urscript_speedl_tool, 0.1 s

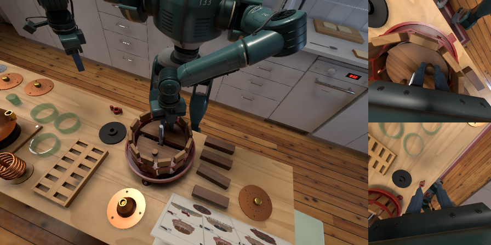R -337 409 538, -3 100 0, -54 -1 84, 34. L -5 523 371, 0 100 -2, 96 0 28, 21. Base. Camera 653, 9 80 60, 99 -11 0

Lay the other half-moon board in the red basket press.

speedl(in_tool([0.000, 0.000, 0.000, 0.00, 0.00, 0.00]), a=5) # right
rq_move(176) # right
speedl(in_tool([-0.002, 0.000, 0.063, 0.00, 0.00, 0.00]), a=5) # left
rq_move(254) # left
set_base([0.000, 0.000, 0.00])
